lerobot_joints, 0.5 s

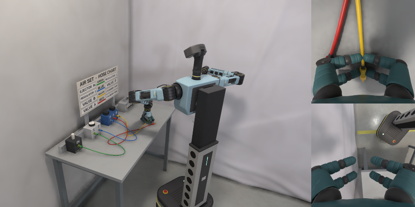R joints 90 105 -86 129 -88 93 85, 319 -411 239, 0 0 -100, -50 87 0, 26, tips 19 -21 109, 19 22 109, -19 21 109, -19 -21 109. L joints 71 33 -107 89 -107 63 89, 448 139 -10, 0 0 -100, 89 45 0, 0, tips 19 7 107, 19 -9 107, -19 -11 107, -19 11 107. Torso joints 804. Base. Camera -932 1106 971, 72 -55 -42, -59 -81 4
{"right_j1.pos": 90.3, "right_j2.pos": 104.5, "right_j3.pos": -86.4, "right_j4.pos": 128.8, "right_j5.pos": -87.6, "right_j6.pos": 93.0, "right_j7.pos": 84.5, "right_grip.pos": 23, "right_thumb_x.pos": 18.6, "right_thumb_y.pos": -20.9, "right_thumb_z.pos": 109.2, "right_index_x.pos": 18.6, "right_index_y.pos": 21.5, "right_index_z.pos": 109.2, "right_middle_x.pos": -18.6, "right_middle_y.pos": 21.1, "right_middle_z.pos": 109.0, "right_ring_x.pos": -18.6, "right_ring_y.pos": -20.8, "right_ring_z.pos": 109.1, "left_j1.pos": 71.1, "left_j2.pos": 33.3, "left_j3.pos": -106.8, "left_j4.pos": 89.1, "left_j5.pos": -107.4, "left_j6.pos": 63.4, "left_j7.pos": 89.1, "left_grip.pos": 0, "left_thumb_x.pos": 18.7, "left_thumb_y.pos": 6.8, "left_thumb_z.pos": 106.9, "left_index_x.pos": 18.6, "left_index_y.pos": -8.8, "left_index_z.pos": 106.8, "left_middle_x.pos": -18.6, "left_middle_y.pos": -11.4, "left_middle_z.pos": 106.5, "left_ring_x.pos": -18.6, "left_ring_y.pos": 11.4, "left_ring_z.pos": 106.6, "t1.pos": 803.6, "forward.pos": 0.0, "left.pos": 0.0, "turn_left.pos": 0.0}

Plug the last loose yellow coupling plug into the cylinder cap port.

{"right_j1.pos": 90.3, "right_j2.pos": 104.6, "right_j3.pos": -86.4, "right_j4.pos": 128.8, "right_j5.pos": -87.6, "right_j6.pos": 93.0, "right_j7.pos": 84.4, "right_grip.pos": 24, "right_thumb_x.pos": 18.6, "right_thumb_y.pos": -21.6, "right_thumb_z.pos": 109.4, "right_index_x.pos": 18.6, "right_index_y.pos": 21.5, "right_index_z.pos": 109.3, "right_middle_x.pos": -18.6, "right_middle_y.pos": 21.0, "right_middle_z.pos": 109.1, "right_ring_x.pos": -18.6, "right_ring_y.pos": -20.7, "right_ring_z.pos": 109.2, "left_j1.pos": 77.6, "left_j2.pos": 35.9, "left_j3.pos": -101.7, "left_j4.pos": 94.0, "left_j5.pos": -102.1, "left_j6.pos": 72.0, "left_j7.pos": 97.3, "left_grip.pos": 0, "left_thumb_x.pos": 19.0, "left_thumb_y.pos": -5.4, "left_thumb_z.pos": 96.6, "left_index_x.pos": 18.6, "left_index_y.pos": 10.2, "left_index_z.pos": 88.7, "left_middle_x.pos": -18.6, "left_middle_y.pos": 7.3, "left_middle_z.pos": 89.3, "left_ring_x.pos": -18.6, "left_ring_y.pos": -7.5, "left_ring_z.pos": 89.4, "t1.pos": 803.9, "forward.pos": 0.2, "left.pos": 0.1, "turn_left.pos": 0.0}
